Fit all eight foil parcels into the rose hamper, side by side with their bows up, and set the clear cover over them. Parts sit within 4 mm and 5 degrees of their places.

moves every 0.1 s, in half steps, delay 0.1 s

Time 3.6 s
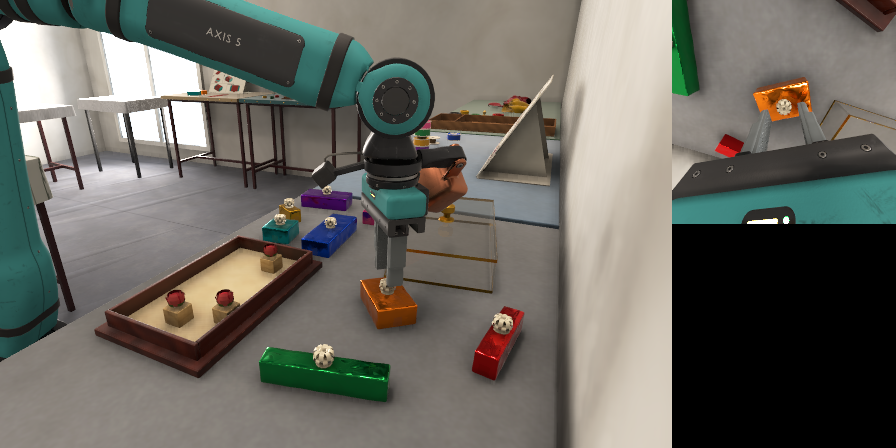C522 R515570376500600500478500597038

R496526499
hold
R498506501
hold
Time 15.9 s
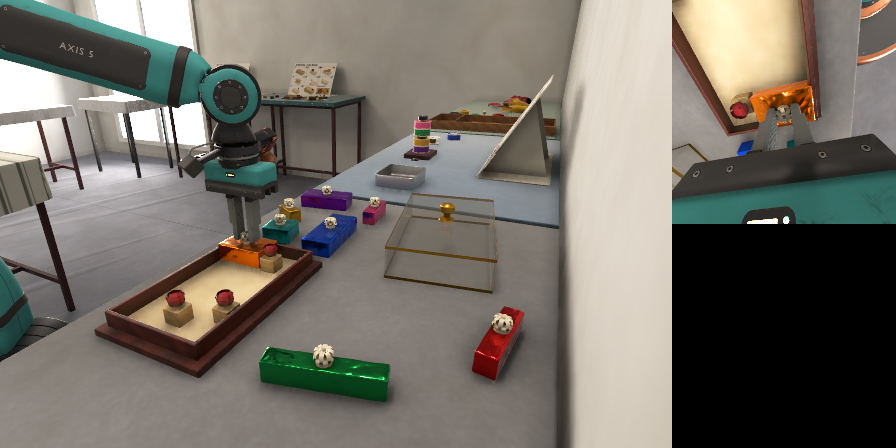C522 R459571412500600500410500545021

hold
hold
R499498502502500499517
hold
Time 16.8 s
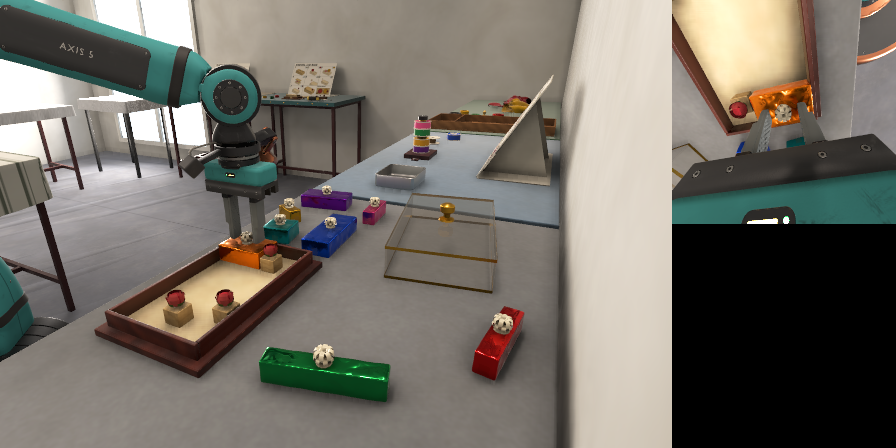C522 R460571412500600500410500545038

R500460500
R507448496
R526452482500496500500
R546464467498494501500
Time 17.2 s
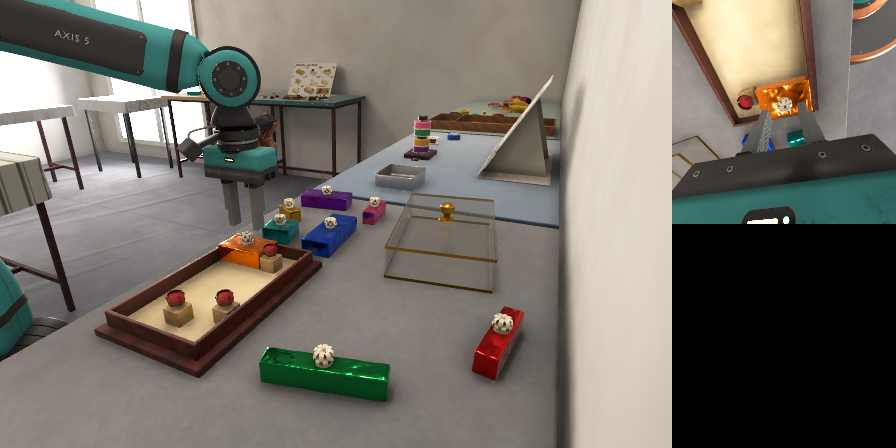C522 R461563411500600500410500544038

R573480450498490501500
R590488439500488500500
R598494432500486500500
R602496429500486500500
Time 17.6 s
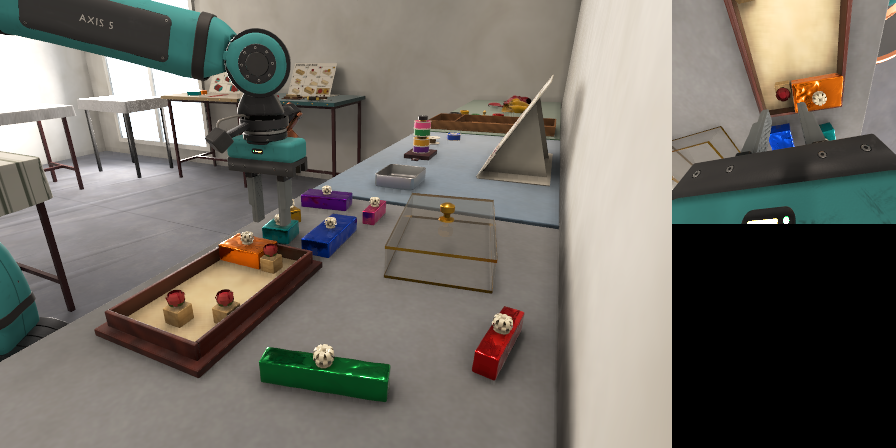C522 R474560402500600501408500539038

R602498429498486499500
R604498428498486499500
R602498429498486499500
R604498428499486498500
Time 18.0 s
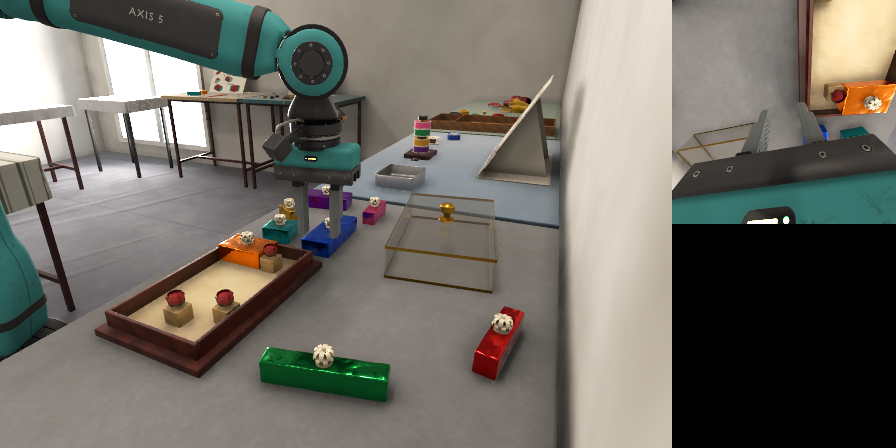C522 R496560388500600500404500529038

R602498429499486498500
R602498429499486498500
R602498429498486501500
R602498429498486501500
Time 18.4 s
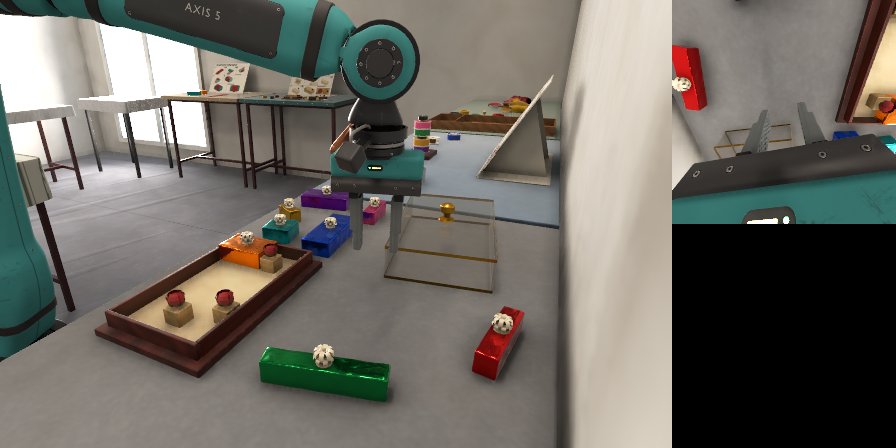C522 R515560375500600501402500520038

R602500429498486499500
R598502430499486498500
R589504435499486498500
R580506442499486498500
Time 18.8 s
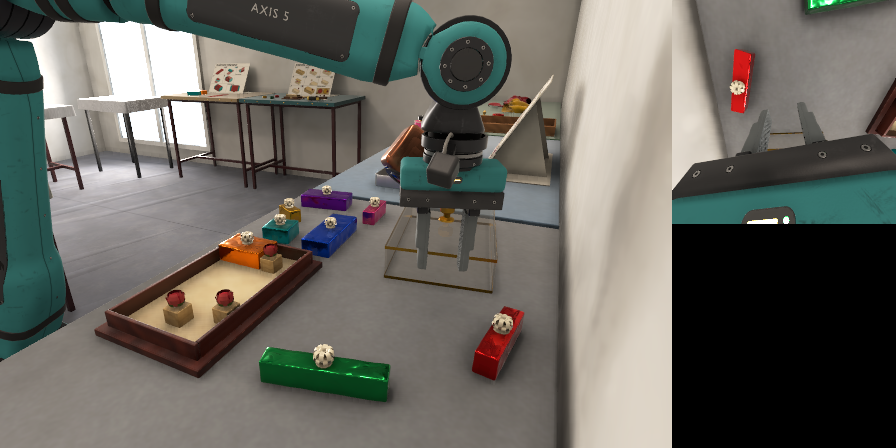C522 R532561364500600500401500512038

R567508452499488498500
R555514462499490498500
R534522475
R518528484
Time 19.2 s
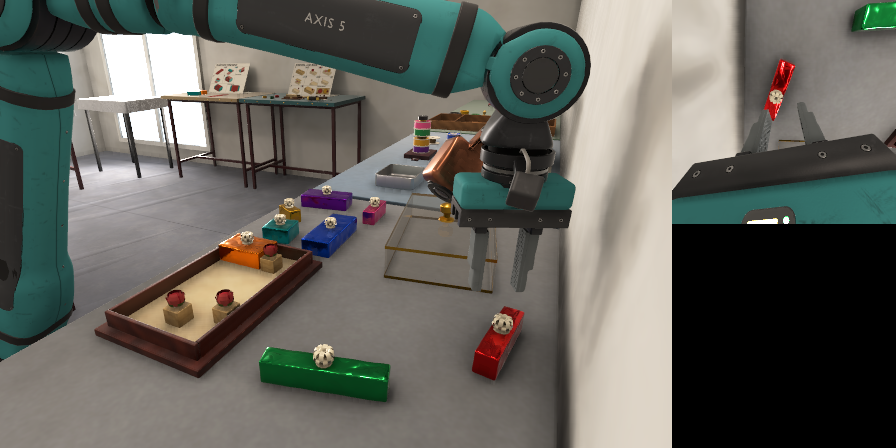C522 R545563355500600500400500505038

R505526494
R499518498
hold
hold
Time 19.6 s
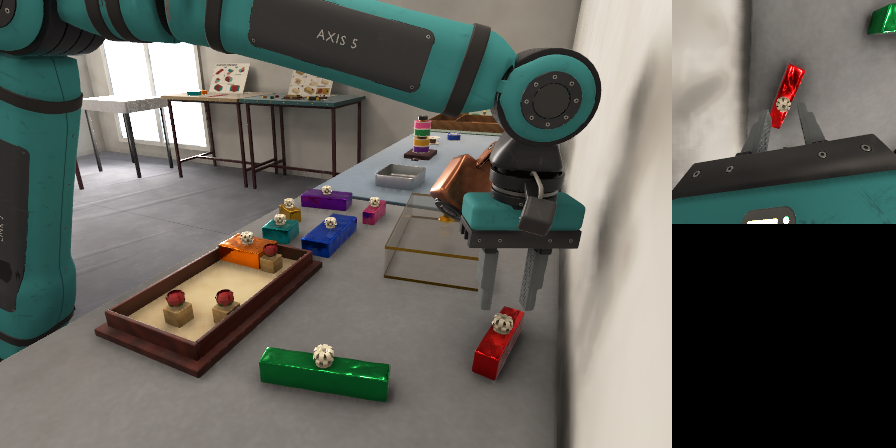C522 R546568354500600500400500505038

R498498499
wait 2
R498512501
R496526501
R496532501
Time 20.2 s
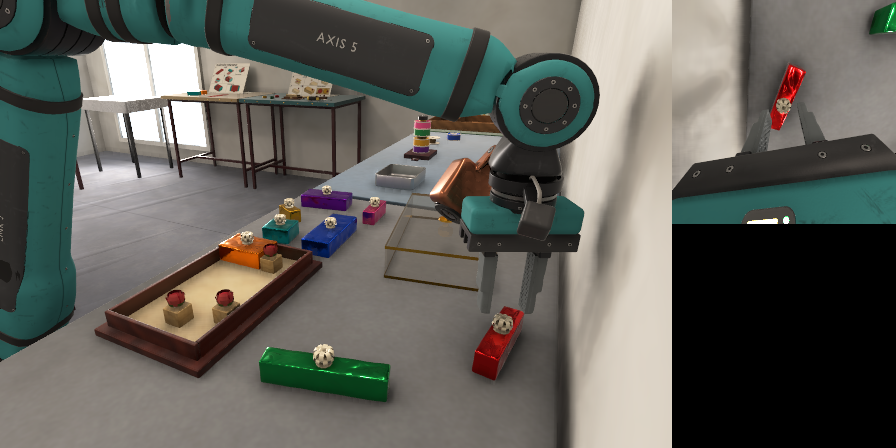C522 R546570354500600500400500505038

R498526499
R498516499
hold
hold
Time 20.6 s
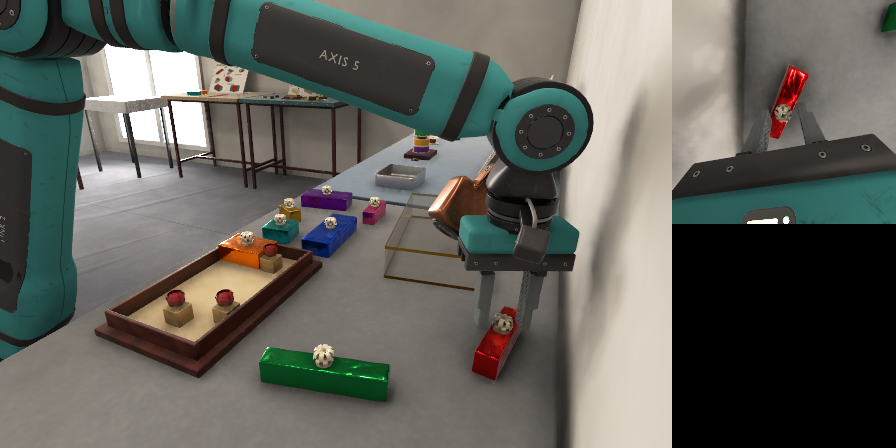C522 R546575354500600500400500505038

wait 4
R498496499
hold
hold
R498496501500500500463
hold
hold
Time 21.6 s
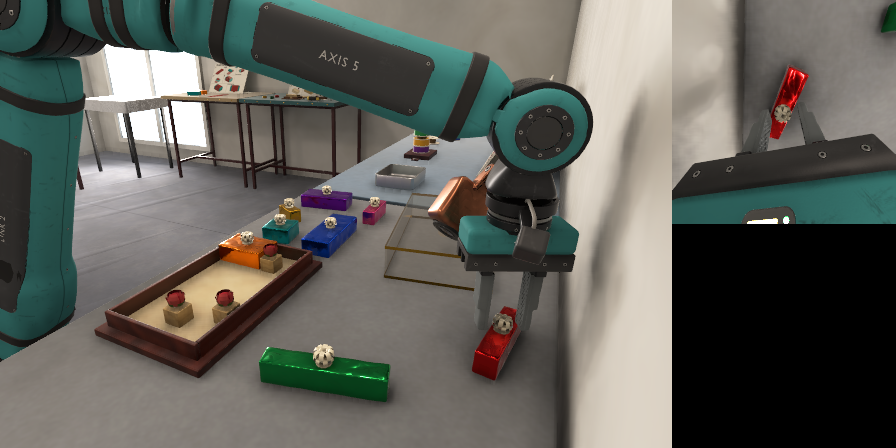C522 R546574354500600500400500505038

R498498499
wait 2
R498492499
R498482499
R494460502500506500500
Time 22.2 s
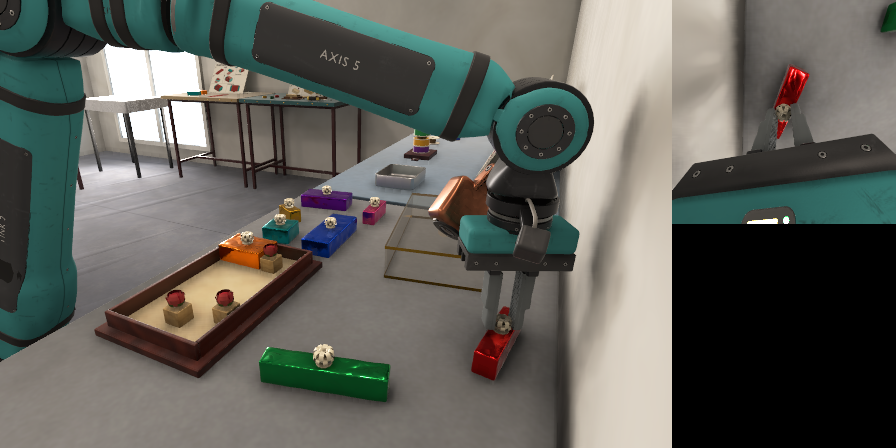C522 R546574354500600500400500505020

R487438506500514500500
R471420515500524500500
R451414523500534500500
R431422534500540500500
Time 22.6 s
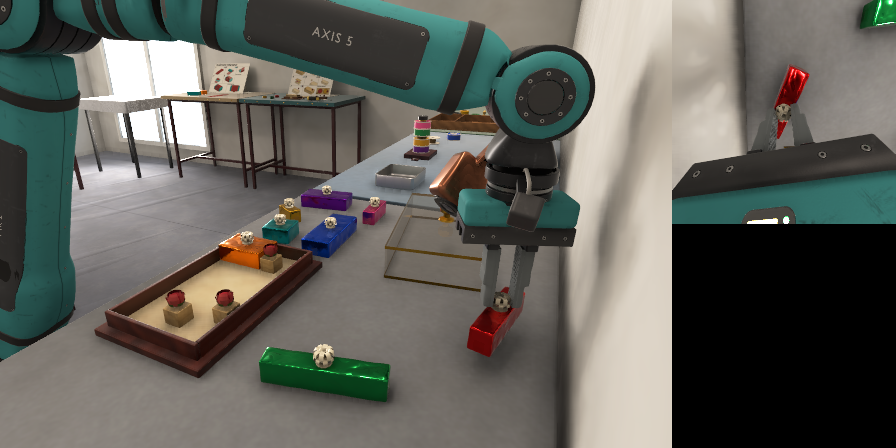C522 R543563356500600500401500515020

R417438542500542500500
R408454547500542500500
R402466549500542500500
R398476550500542500500
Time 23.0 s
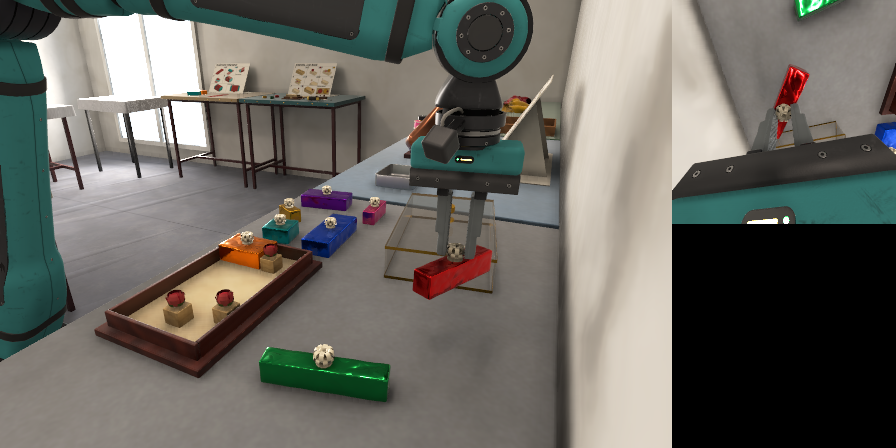C522 R528552363500600500409500541020

R397484553502542499500
R397490553502542499500
R397494553502542501500
R397496553501542502500
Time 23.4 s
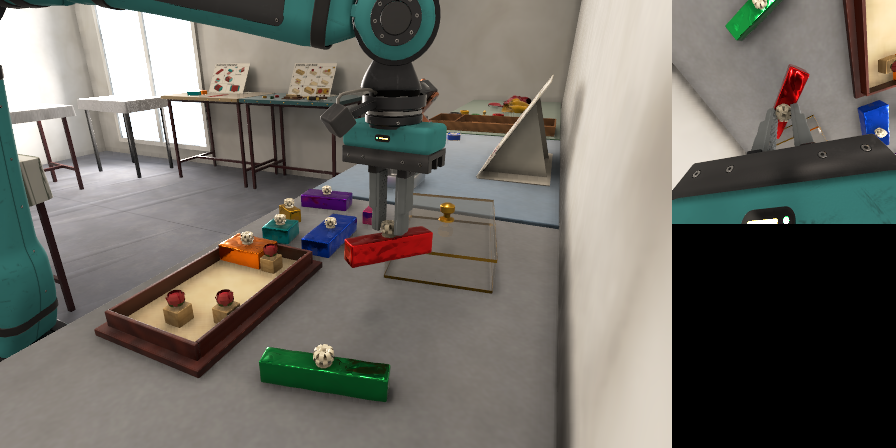C522 R512550372501600500421501561020

R397496553500542500500
R397496553500542500500
R397496553500544500500
R397500553502544499500
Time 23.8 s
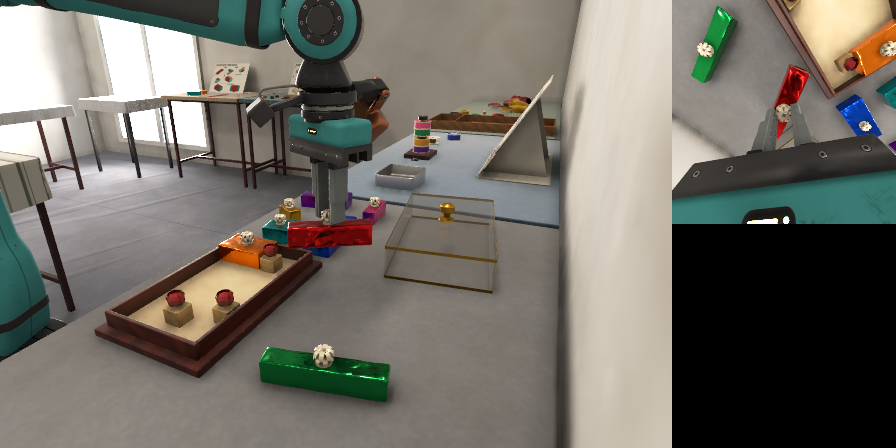C522 R493550381500600499440501580020

R397500553502542499500
R399502552502542499500
R404504548501542502500
R415508543501538502500
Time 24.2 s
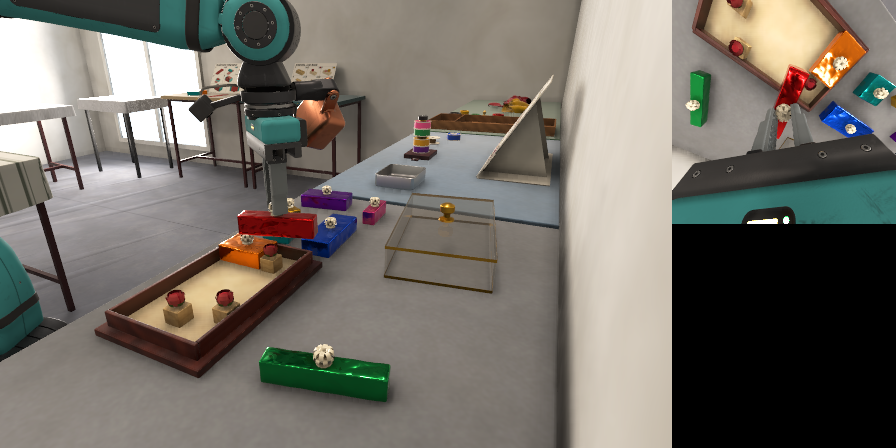C522 R474550391501600500465501594020

R428512537501532502500
R446518529500522500500
R466528519
R484530509
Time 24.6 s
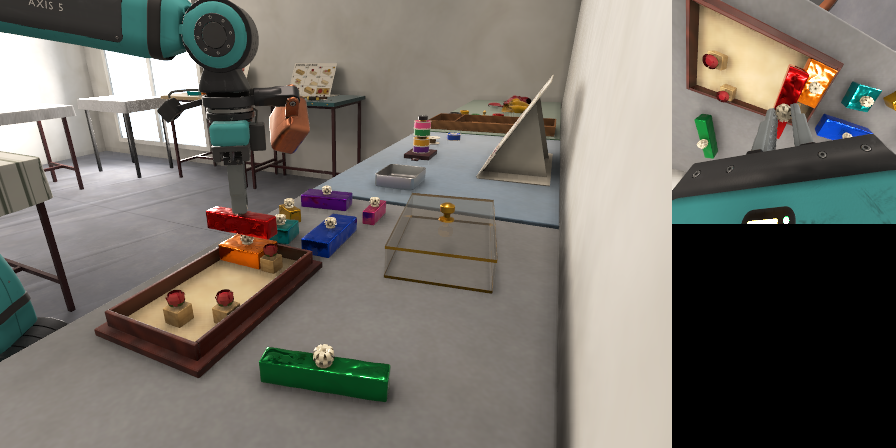C522 R460553398500600499487501599020

R495524504
R498514501
R498504501
hold
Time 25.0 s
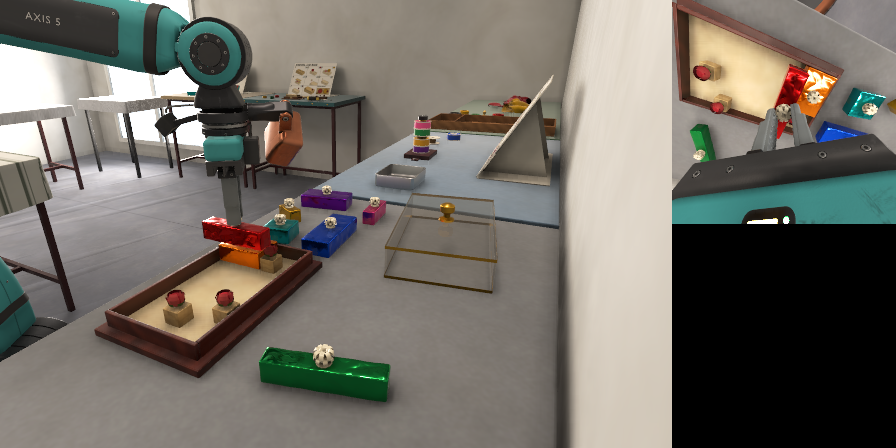C522 R459558399500600500487500599020

hold
R499512502
R501528502
R501544502
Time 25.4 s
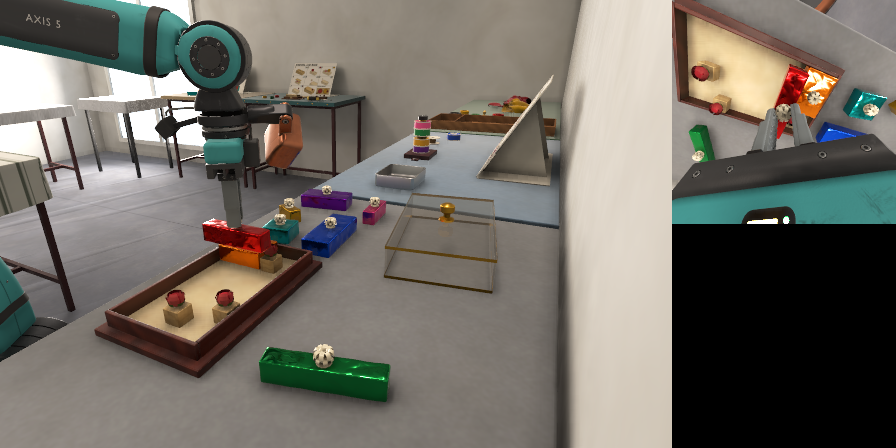C522 R459559399500600500487500599020

R499550502
R496548507
R494538514
R493526512
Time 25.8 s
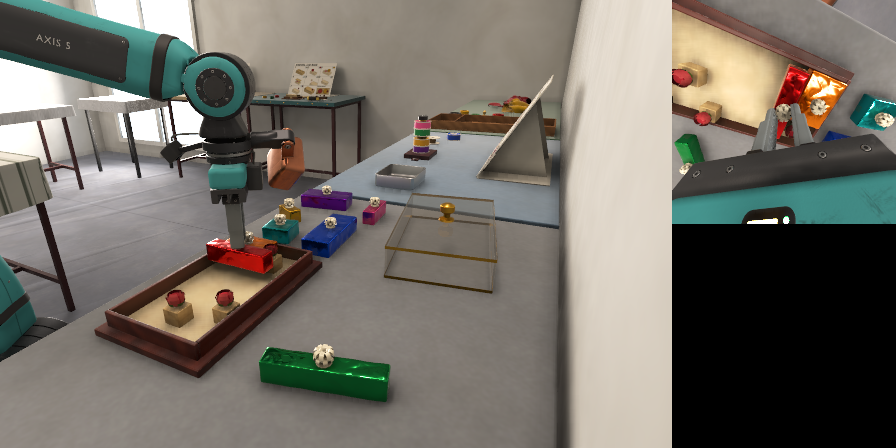C522 R459568400500600499487501599020

R496516507
R499508502502500499500
hold
hold
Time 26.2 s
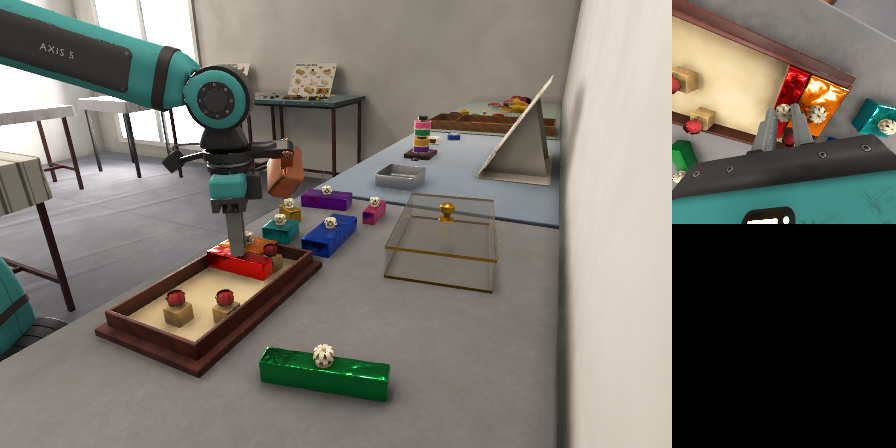C522 R458571401500600500487500599020

hold
R499500502500500500518
hold
hold
hold
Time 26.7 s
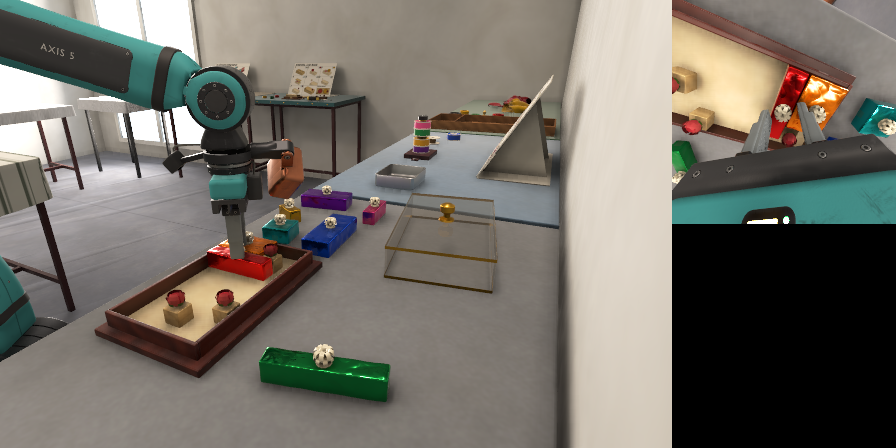C522 R458572401500600500488500599038

R498492501
R498482501
R498468501
R499452504
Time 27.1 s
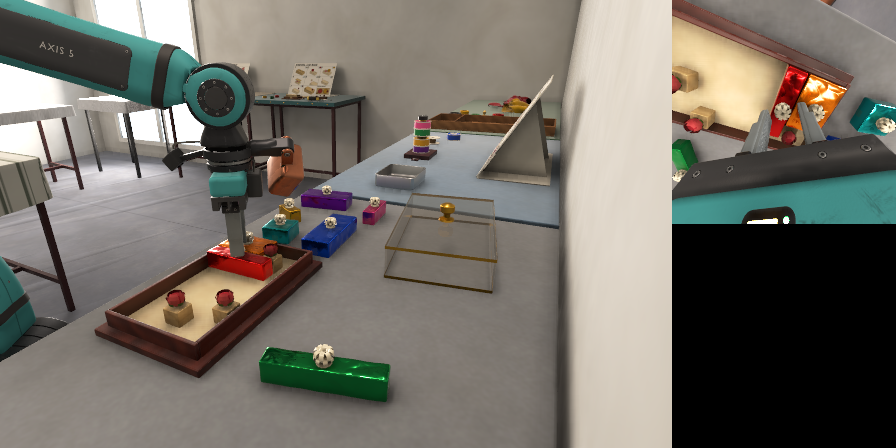C522 R458569401500600500487500599038

R506448519500494500500
R515456541500486500500
R527472569500476500500
R537482593500466500500
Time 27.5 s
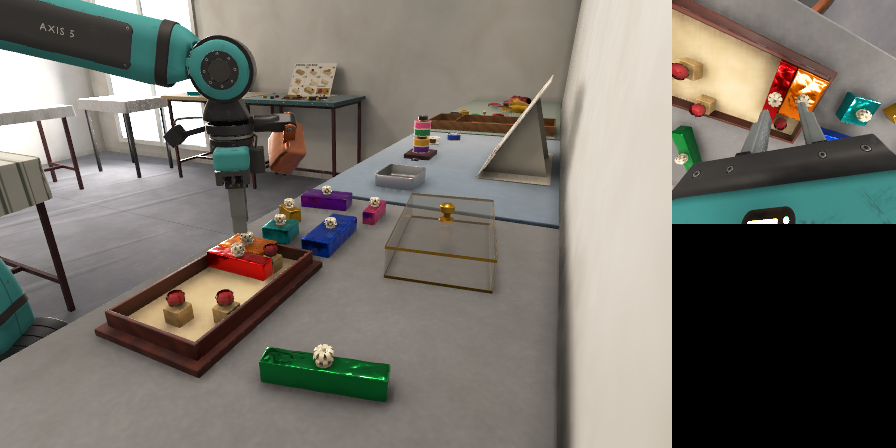C522 R460562406500600500482500598038

R542490609500460500500
R544496616502458499500
R545498618502458499500
R545498618502458501500
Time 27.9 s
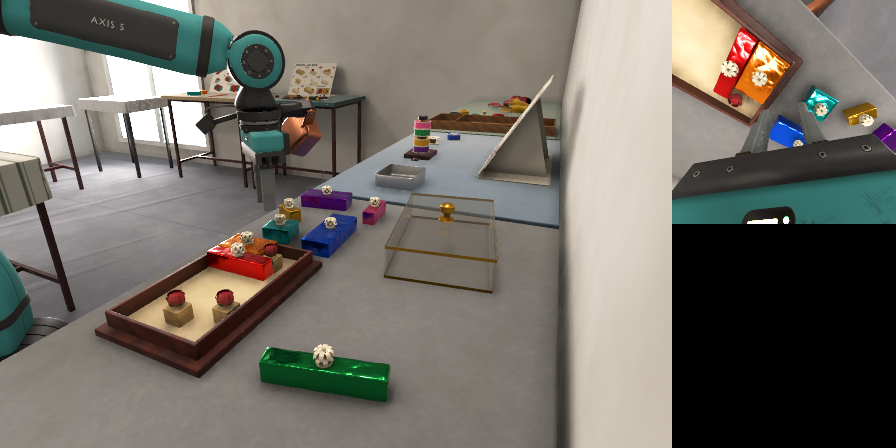C522 R468560425500600499459501591038

R545498618502456501500
R545500618502456499500
R545500618502458499500
R545498618502458499500
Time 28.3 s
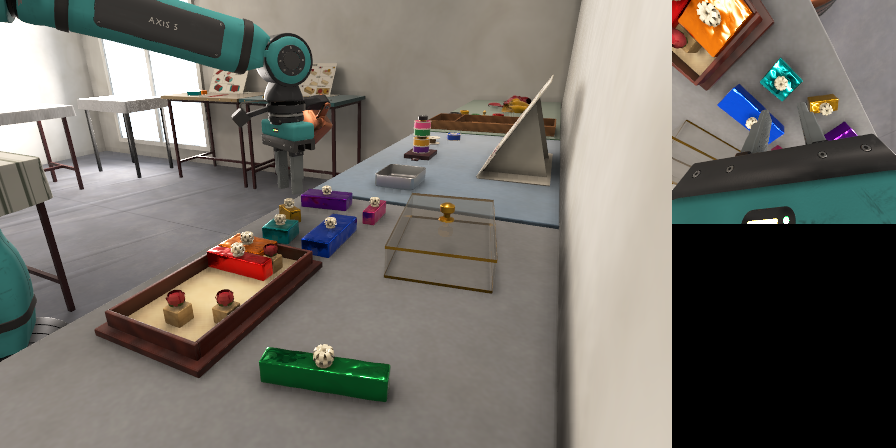C522 R476560447500600499435501576038

R544500616502458499500
R543502614502456499500
R542504609502456499500
R539504599502458499500
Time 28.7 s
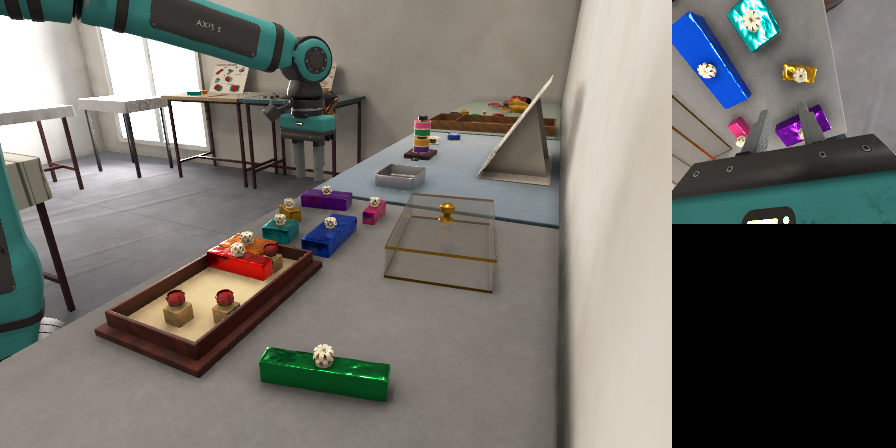C522 R484561468500600499417501556038

R532508584502462499500
R526512571502468499500
R520518552500478500500
R512526532500488500500
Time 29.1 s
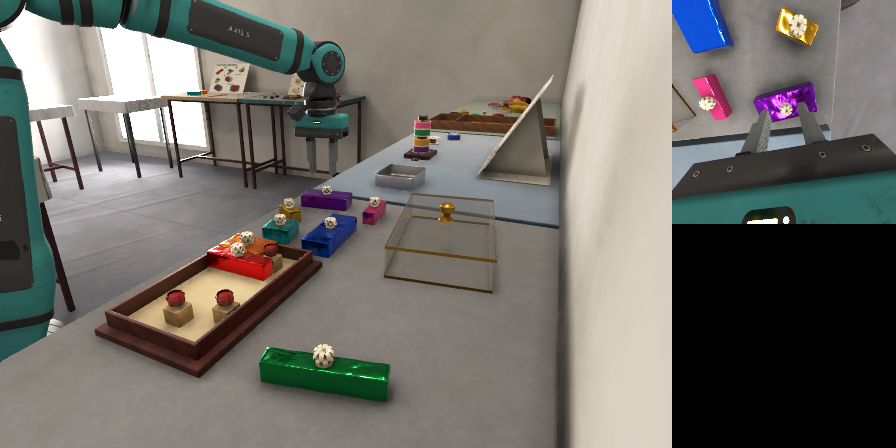C522 R491563485500600499406500534038

R504528513
R499524502
R498512501
R498504499
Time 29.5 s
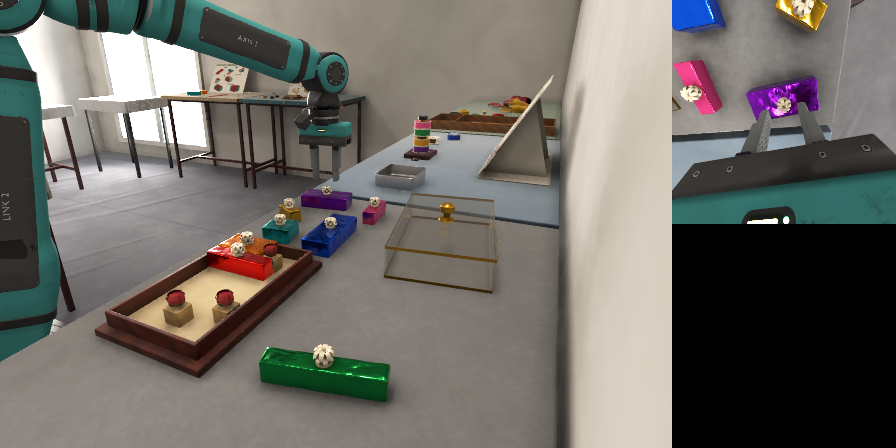C522 R491568487500600499405500532038

R498500499
hold
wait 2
R498512501
R498526501
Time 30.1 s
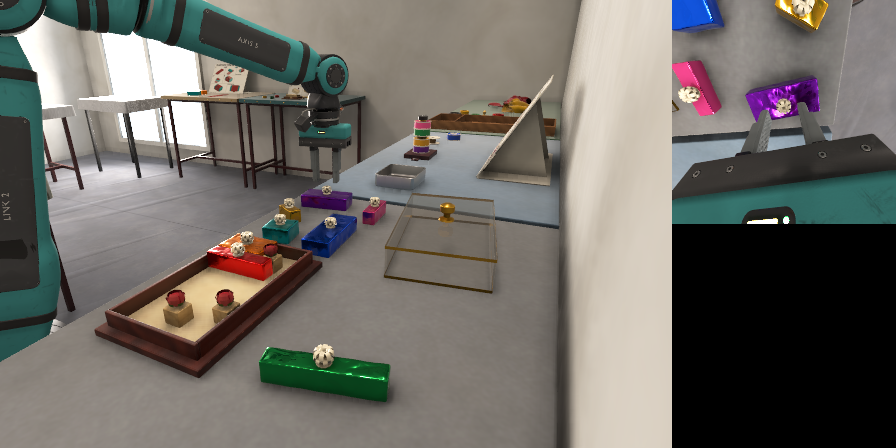C522 R492568486500600500405500532038

R498532501
R498526501
R498514499
hold
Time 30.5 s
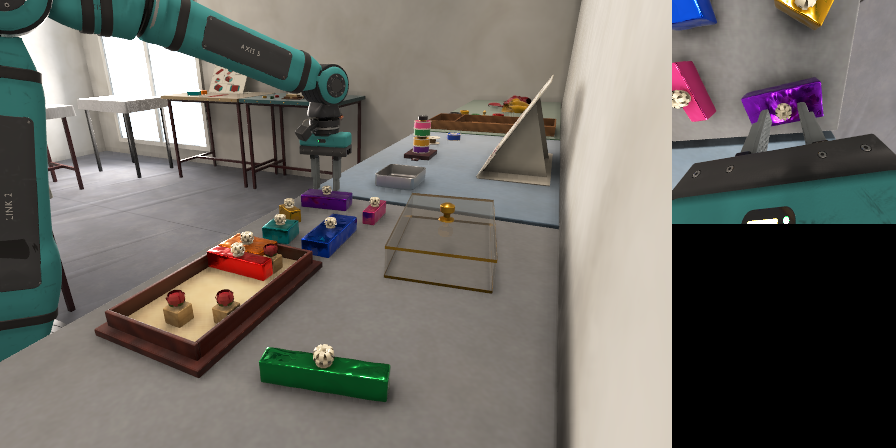C522 R492574487500600499405500532038

hold
hold
R498498501500500500462
hold
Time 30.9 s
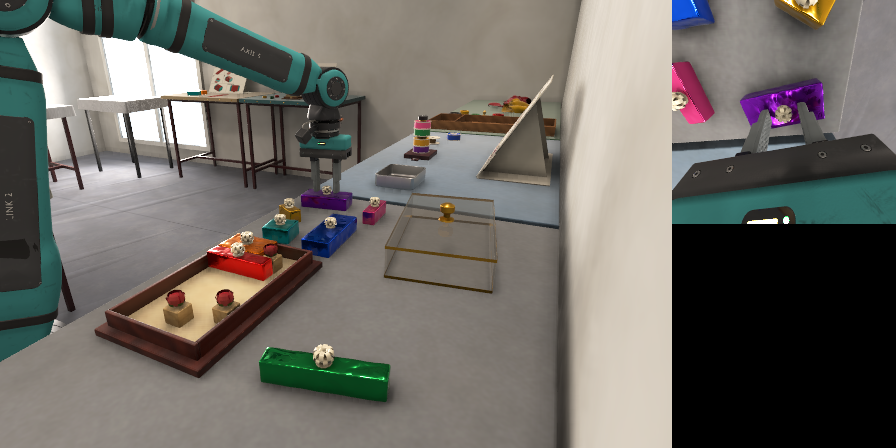C522 R492574487500600500405500532038

hold
hold
R496496499
R496486499
R497472497502502499500
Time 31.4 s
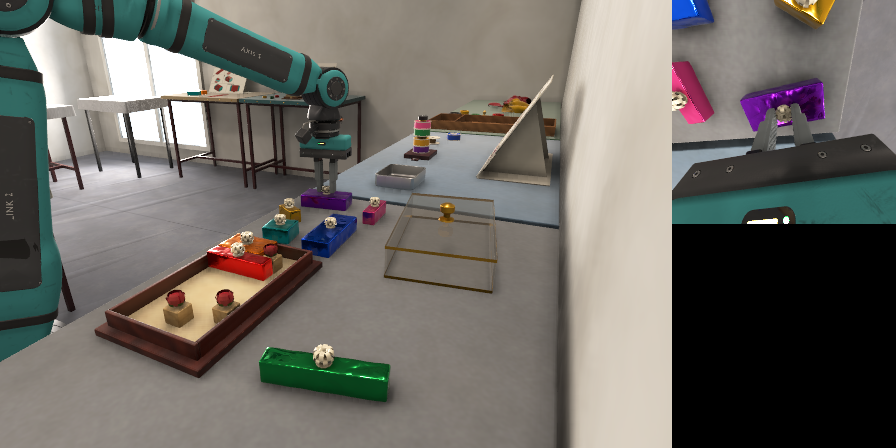C522 R491574487500600499405500532021

R495446491502510499500
R492428480500520500500
R484418461500530500500
R475424441500538500500
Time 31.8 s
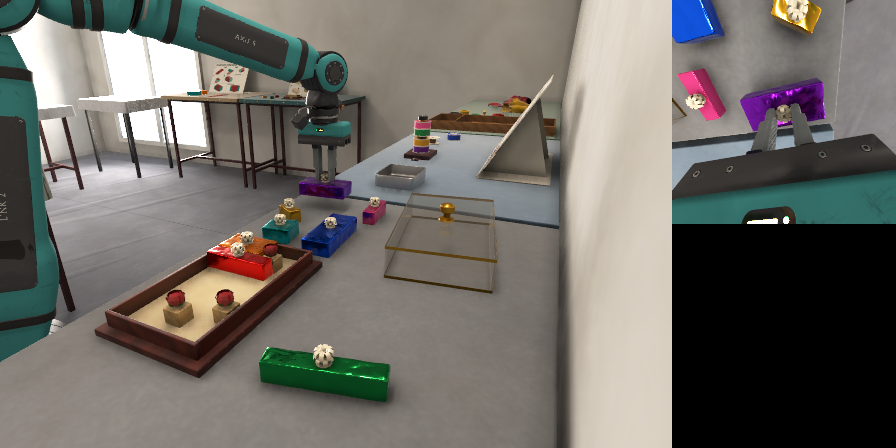C522 R490563483500600500409500542021

R471436425500542500500
R467450414500544500500
R466462408498544501500
R464470404498544501500
